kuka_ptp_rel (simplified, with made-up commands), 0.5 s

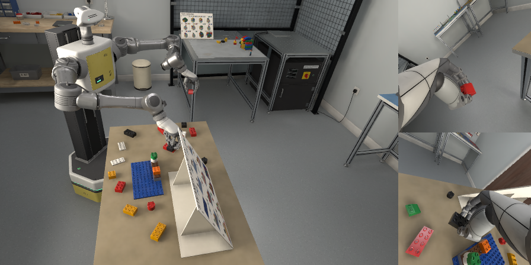R joints 81 65 -84 95 61 -59 66, 775 -322 104, 0 -1 -100, 99 -13 0, 25, tips 15 29 134, 26 71 135, 6 71 135, -11 47 60. L joints 68 67 -69 128 49 -90 99, 625 254 97, 0 0 -100, -92 -39 0, 25, tips 15 -29 133, 26 -70 135, 7 -70 135, -11 -47 60. Torso joints 601. Base. Camera 1192 -1179 884, -26 76 -59, 93 37 7

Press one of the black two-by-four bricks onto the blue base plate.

R: PTP_REL {A1 -3.24, A2 12.72, A3 2.33, A4 5.57, A5 14.95, A6 11.70, A7 -30.31}
R: GRIP(10.6)
L: PTP_REL {A1 -0.01, A2 -0.02, A3 -0.01, A4 -0.05, A5 -0.01, A6 0.03, A7 -0.02}
L: GRIP(9.9)
